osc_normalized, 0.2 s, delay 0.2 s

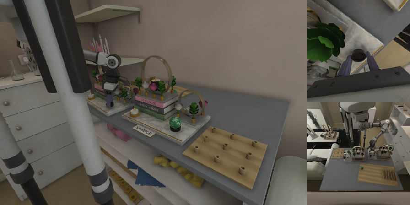R 537 41 42, -7 25 -96, -97 -25 0, 42. Base. Camera -133 -405 351, 88 26 -39, 25 -96 -7

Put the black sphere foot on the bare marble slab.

[-0.001, 0.000, -0.008, 0.000, 0.000, 0.000, -0.03, 0.000, 0.000, 0.000]
